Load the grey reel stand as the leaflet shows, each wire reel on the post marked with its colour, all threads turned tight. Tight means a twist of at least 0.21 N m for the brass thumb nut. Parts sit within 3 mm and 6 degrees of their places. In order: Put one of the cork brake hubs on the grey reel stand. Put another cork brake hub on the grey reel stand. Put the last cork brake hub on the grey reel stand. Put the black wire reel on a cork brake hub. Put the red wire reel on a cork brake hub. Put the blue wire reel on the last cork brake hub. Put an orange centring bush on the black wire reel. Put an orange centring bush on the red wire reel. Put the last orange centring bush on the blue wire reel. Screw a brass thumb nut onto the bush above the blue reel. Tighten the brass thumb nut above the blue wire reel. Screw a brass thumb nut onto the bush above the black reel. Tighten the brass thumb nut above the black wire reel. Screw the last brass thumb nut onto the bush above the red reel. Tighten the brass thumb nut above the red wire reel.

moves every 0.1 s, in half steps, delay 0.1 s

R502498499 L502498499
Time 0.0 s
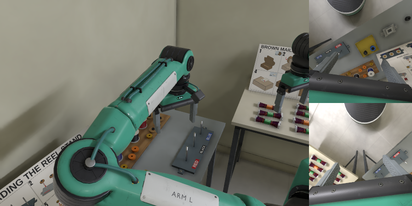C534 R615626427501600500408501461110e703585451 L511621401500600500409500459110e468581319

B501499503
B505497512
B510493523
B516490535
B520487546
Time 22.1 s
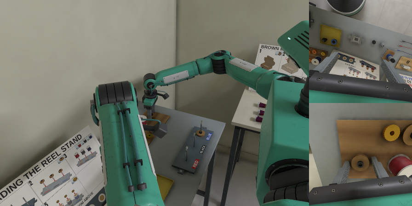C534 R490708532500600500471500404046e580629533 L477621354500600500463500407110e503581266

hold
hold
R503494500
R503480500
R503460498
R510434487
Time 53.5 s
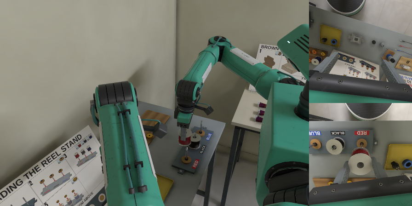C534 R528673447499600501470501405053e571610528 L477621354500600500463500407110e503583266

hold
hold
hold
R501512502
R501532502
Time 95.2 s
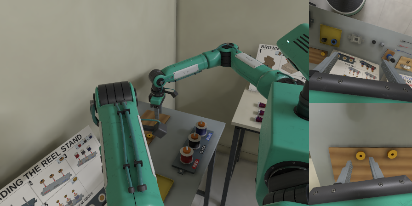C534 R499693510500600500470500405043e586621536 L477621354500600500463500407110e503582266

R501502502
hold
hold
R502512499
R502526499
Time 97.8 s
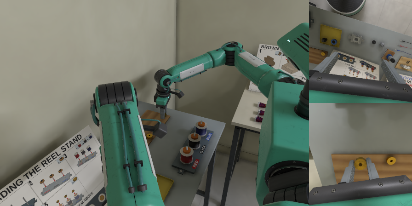C534 R511689505499600500470500405029e598619539 L477621354500600500463500407110e503582266

R596478463
R596478463
R596478463
R596478461
R591482464e564498501
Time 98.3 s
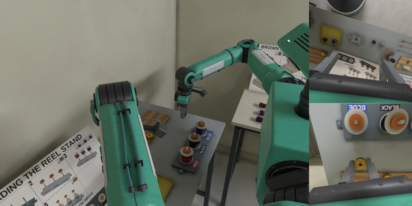C534 R536683496499600500470500405029e618620541 L477621354500600500463500407110e503582266

R584488468e560498499
R562498475
R542508482
R521508491
hold
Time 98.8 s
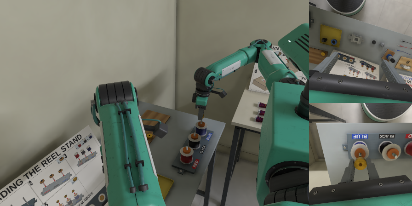C534 R552682489500600500470500405029e629620541 L477621354500600500463500407110e503582266

hold
hold
R502504499
R502512499
R502512499
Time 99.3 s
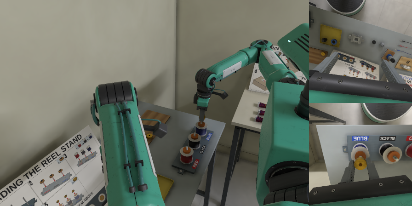C534 R552684489500600500470500405029e629621541 L477621354500600500463500407110e503582266

R502508499
R502508499
R502508499
hold
R502500499
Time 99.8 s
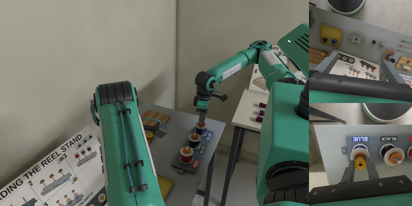C534 R552686489500600500470500405029e628621541 L477621354500600500463500407110e503582266

hold
hold
R502504499
R502510499
R502512499
R502510499501506502500
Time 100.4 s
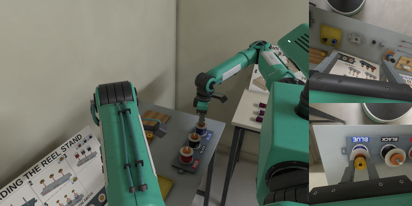C534 R552688489500600500470500405029e628622541 L477621354500600500463500407110e503582266

R502504499500546500500
R502502499500590500500
R502502499500612500500e498500501
R502502499498616501500
R502502499498618501500
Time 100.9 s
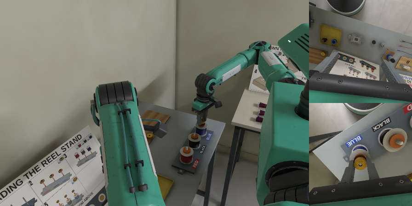C534 R552689489500600500413500450029e628622541 L477621354500600500463500407110e503582266

R502502499498616501500e496498498
R502502499498618501500
R500502497498618501500
R500502497498616501500
R500502497498618501500
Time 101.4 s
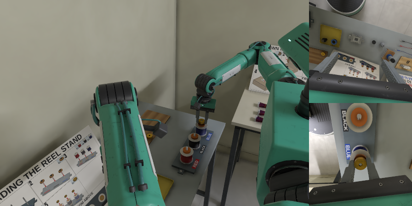C534 R552689489500600500414500550029e628623541 L477621354500600500463500407110e503582266

R502500499498618501500e496498501 Le500500503
R502500499500616500500
R500500500500616500500
R500500500498616501500
R500500500498616501500e498498497
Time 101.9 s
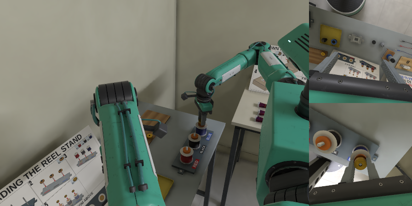C534 R552689489500600500502500600029e628623541 L477621354500600500463500407110e503582266

R500500500500616500500
R500500500500616500500
R500500500498616501500
R500500500500616500500
R500500500500616500500e497496500 Le500500503
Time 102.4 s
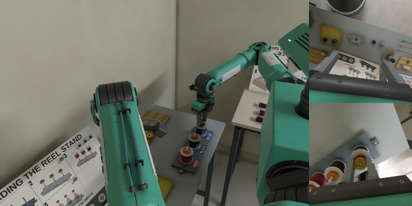C534 R552689489501600500588499547029e628624541 L477621354500600500463500407110e503582266

R500500500498616501500
R501500502500616500500
R503500500500616500500
R503500500500608500500
R503500500500570500500
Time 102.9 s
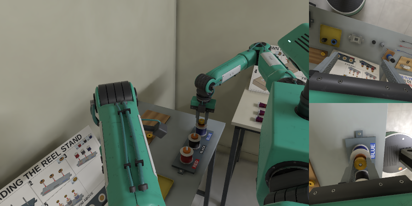C534 R552689489500600500585500448029e628624541 L477621354500600500463500407110e504582266

hold
hold
hold
R503500500500500500511
hold
hold
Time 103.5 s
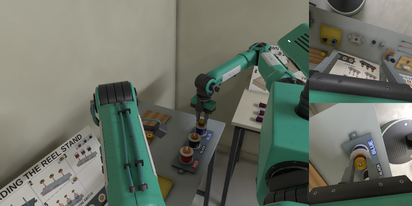C534 R552689489500600500578500438041e628624541 L477621354500600500463500407110e504582266

hold
R500498497500474500500e496492501 Le500500500
R500498497500426500500
R499498498501392502500
R502498499501382502500
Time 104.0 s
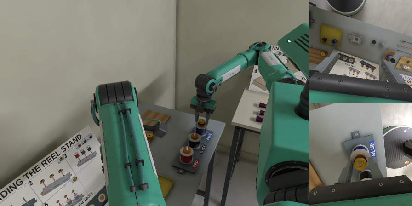C534 R552689489500600500595500468040e628623541 L477621354500600500463500407110e504582266

R502498499500378500500e499498498
R502498499500378500500
R502498499500378500500
R502500499501378502500e496496501 Le498502501
R502500499501378502500
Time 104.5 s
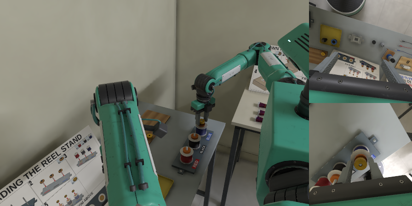C534 R552689489501600500571500571040e628623541 L477621354500600500463500407110e504582266

R502498499500378500500
R502498499500378500500
R502498499500378500500e496496498
R502498499501380502500
R502498499501380502500
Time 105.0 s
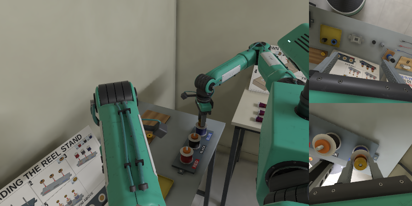C534 R552689489500600500468500595040e628623541 L477621354500600500463500407110e504582266

R503500500500380500500
R502498499500380500500e496496498
R502498499500378500500
R502498499501378502500
R502500499500380500500
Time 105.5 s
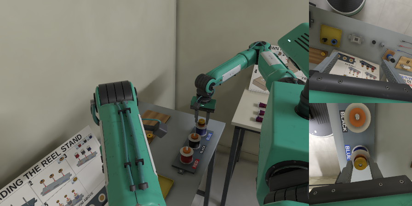C534 R552689489500600500401500514040e628623541 L477621354500600500463500407110e504581266

R502498499502380499500e494496499
R500498500503378500500
R500498500501380502500
R502498499500380500500e499494498
R503498500500378500500
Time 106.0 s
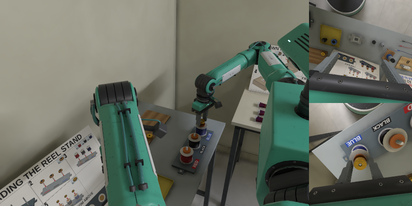C534 R552689489499600500443500418040e628622541 L477621354500600500463500407110e504582266

R502498499500394500500
R502498499502424499500
R502498499502456499476
R502498499500482500500
hold
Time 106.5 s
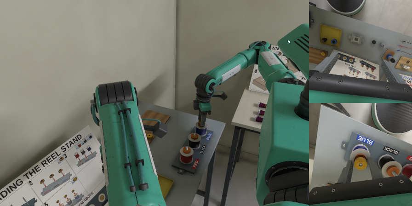C534 R552689489500600500511500401030e628622541 L477621354500600500463500407110e504582266

hold
R502500499500526500500
R502500499500570500500
R502500499500604500500e498498501
R502500499500614500500
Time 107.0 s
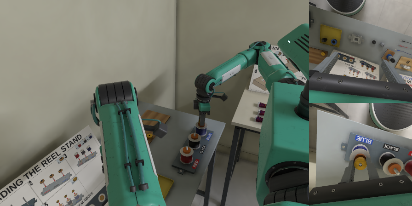C534 R552689489500600500479500402029e628622541 L477621354500600500463500407110e504582266

R502500499500614500500
R502500499498616501500
R502500499498616501500e499498498
R502500499500616500500
R502500499500616500500
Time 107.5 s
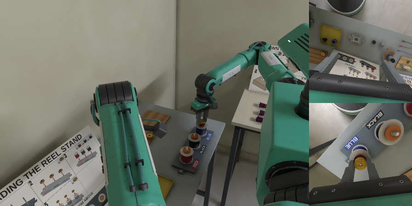C534 R552689489500600500404500471029e628622541 L477621354500600500463500407110e504581266

R502500499498614501500
R502500499498614501500e498498501 Le500500503
R502500499500616500500 Le495508504
R502500499500616500500
R502500499500616500500
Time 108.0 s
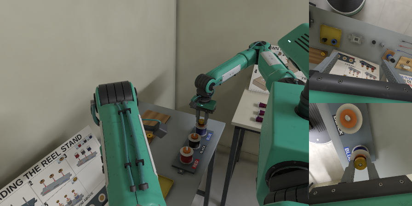C534 R552689489500600500427500569029e628623541 L477621354500600500463500407110e503583266

R502500499500614500500
R502500499500616500500e497498500
R502500499500616500500
R502500499500616500500
R500500500498616501500
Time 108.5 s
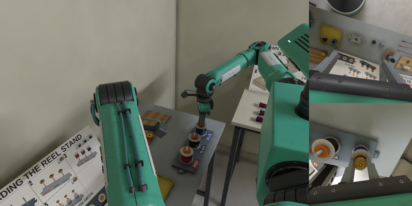C534 R552689489501600500524500597029e628623541 L477621354500600500463500407110e503582266

R500500500498616501500e500500500
R500500500500616500500
R500500500500616500500
R500500500500616500500e498498501 Le500500503
R502500499500616500500
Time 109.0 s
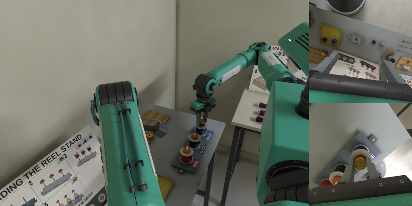C534 R552689489500600500596500527029e628623541 L477621354500600500463500407110e503582266

R502500499500614500500
R502500499500614500500
R502500499500590500500
R502500499500546500500
hold
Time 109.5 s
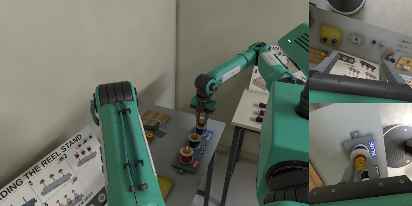C534 R552689489500600500580500440029e628624541 L477621354500600500463500407110e503582266

hold
hold
R502500499500500500511
hold
hold
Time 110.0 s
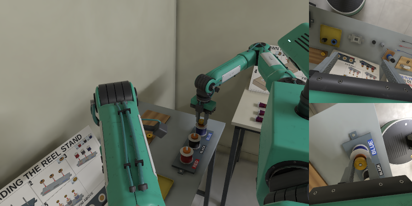C534 R552690489500600500578500438040e628624541 L477621354500600500463500407110e503582266

hold
R502498499500472500500e500492500 Le498502501
R503498500500426500500
R500496500500392500500
R502498499500382500500
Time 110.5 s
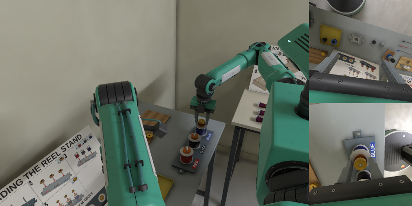C534 R552689489501600500598499479040e628623541 L477621354500600500463500407110e503582266

R502498499501378502500e499498498
R502498499501380502500
R502498499500380500500
R502500499500380500500e497496500 Le500500503
R502498499500380500500
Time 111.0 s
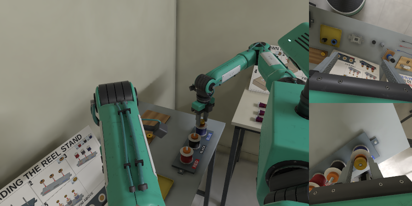C534 R552690489501600500562500578040e628623541 L477621354500600500463500407110e503582266

R502498499500380500500
R502498499500378500500
R502498499501378502500
R502498499501378502500e498494501 Le500500500
R503500500500378500500
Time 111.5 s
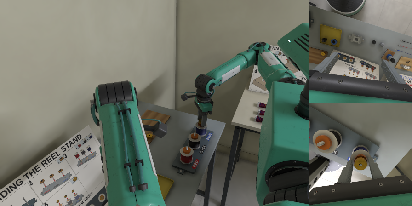C534 R552689489500600500458500591040e628623541 L477621354500600500463500407110e504582266

R500498500500378500500
R502498499500380500500
R502498499500380500500e496494498
R502498499500378500500
R502498499500380500500
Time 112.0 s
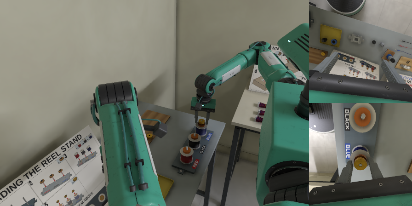C534 R552689489500600500400500502040e628622541 L477621354500600500463500407110e504582266

R503500500500380500500
R503500500501380502500
R502498499501378502500e496496498
R502498499502380499500
R502498499502378499500
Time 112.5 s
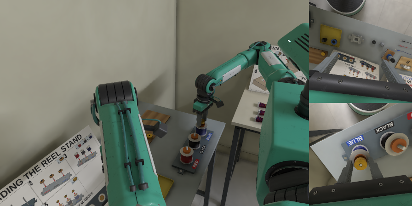C534 R552689489500600500453500412040e628622541 L477621354500600500463500407110e504582266

R502498499500394500500
R502498499500426500500
R502500499500456500476e497492500
R502500499500480500500
hold
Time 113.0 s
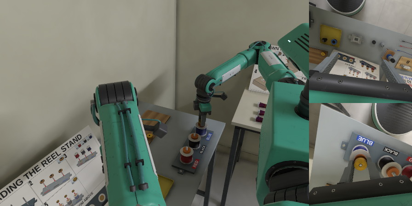C534 R552690489500600500512499401030e628622541 L477621354500600500463500407110e504582266

hold
R500496500501526502500
R500498500501572502500
R500498500500604500500
R500498500500616500500
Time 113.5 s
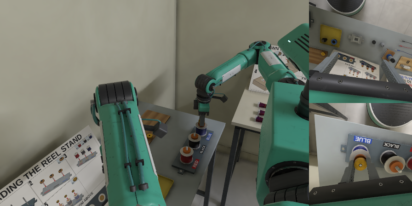C534 R552690489500600500469500405029e628622541 L477621354500600500463500407110e504582266

R500498500500616500500e497496500
R500498500500614500500
R500498500500616500500
R500498500500618500500
R502498499500618500500
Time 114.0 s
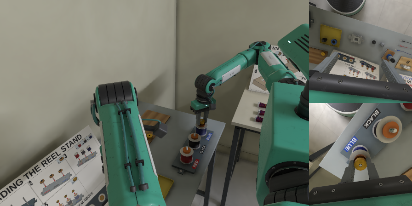C534 R552690489500600500402500480029e628623541 L477621354500600500463500407110e504582266

R502498499500618500500e497496500
R502498499500614500500
R502498499500614500500
R502498499500616500500
R502498499500616500500
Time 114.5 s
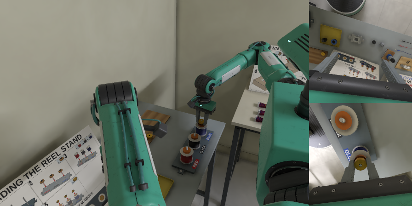C534 R552690489500600500435500576029e627623541 L477621354500600500463500407110e504582266

R502498499500614500500e500498500
R502498499500616500500
R502498499500616500500
R502498499498614501500
R502498499498614501500e500498500
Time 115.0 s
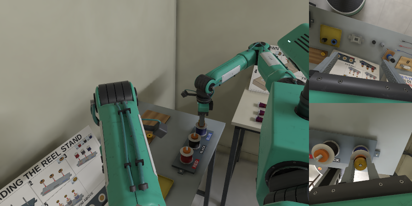C534 R552690489500600500534500594029e628624541 L477621354500600500463500407110e504582266

R502498499500614500500 Le494506502
R502498499500616500500
R502498499500616500500e498498501 Le497506502
R502498499498616501500
R502498499498614501500
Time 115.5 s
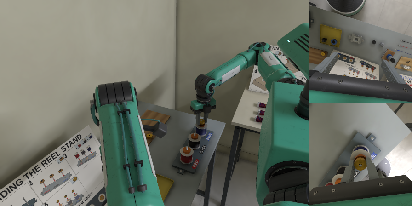C534 R552690489500600500599500517029e628623541 L477621354500600500463500407110e503583266

R502498499498616501500
R502498499500616500500e496500501
R502498499500590500500
R502498499500546500500
hold
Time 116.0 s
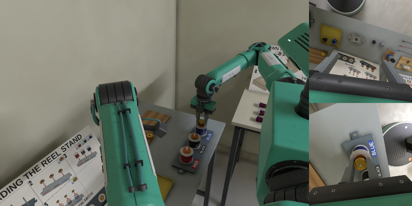C534 R552690489500600500579500438029e628624541 L477621354500600500463500407110e503582266

hold
hold
R502498499500500500511
hold
hold
hold
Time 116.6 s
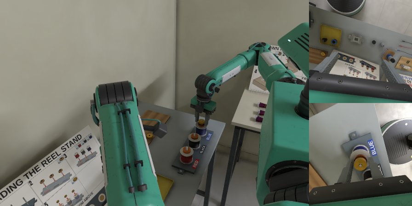C534 R552690489500600500578500438040e628624541 L477621354500600500463500407110e503582266

R502498499500472500500
R502498499500426500500
R502498499500392500500e497496500 Le500500503
R502498499500382500500
R502498499500378500500
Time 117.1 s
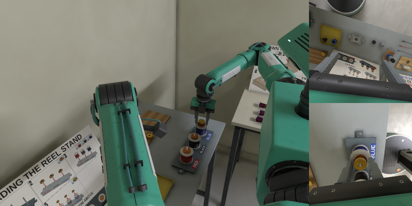C534 R552690489500600500599500490040e628623541 L477621354500600500463500407110e503582266

R502498499500378500500
R502498499501378502500e497494500 Le498500501
R502498499501380502500
R502498499500380500500
R502500499500378500500
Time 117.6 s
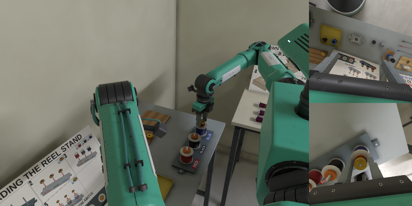C534 R552690489500600500554500584040e628623541 L477621354500600500463500407110e503582266

R502498499500378500500e496498498
R502498499501378502500
R502498499501380502500
R503500500500380500500e498496497
R501498502500378500500
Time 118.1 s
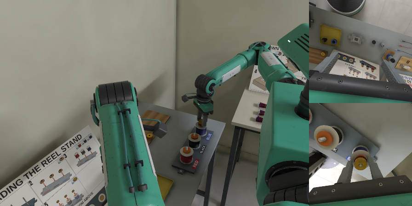C534 R552690489500600500449500586040e628623541 L477621354500600500463500407110e503582266

R500498500500378500500
R502498499500380500500
R502498499500380500500e497498500
R502498499501380502500
R502498499501380502500
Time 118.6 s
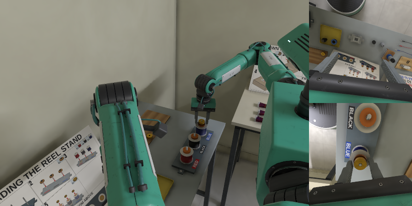C534 R552690489500600500400500492040e628622541 L477621354500600500463500407110e503582266

R503500498502380499500e494496499
R502500499502378499500
R502498499500378500500
R502498499500380500500
R502498499501394502500e496496498
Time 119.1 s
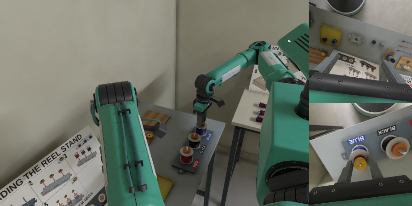C534 R552690489500600500463500407040e628623541 L477621354500600500463500407110e503582266

R502498499501422502500
R502498499500456500476
R502498499500482500500
R502498499500496500500
hold
